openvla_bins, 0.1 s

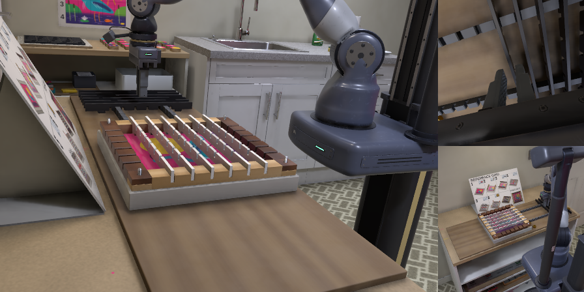R -205 -145 1120, -9 94 34, -40 -34 85, 16. Base. Camera 329, 9 -94 -34

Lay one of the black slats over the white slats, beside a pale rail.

128 129 128 128 128 128 37 128 128 128
